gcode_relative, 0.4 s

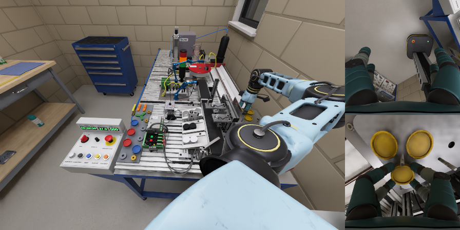R 165 -729 83, 0 0 -100, -19 98 0, 26, tips 19 -21 130, 19 21 131, -19 22 131, -19 -22 130. L 379 300 304, 0 0 -100, 0 -100 0, 112, tips 19 66 131, 19 -66 131, -19 -66 131, -19 66 131. Base. Head -46 46. Camera 108 -59 571, 49 -50 -72, -72 -70 0

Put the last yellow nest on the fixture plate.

T1 G91 G1 X0.2 Y-0.4 Z-8.4 A0.0 B0.0 C0.0 S10.7
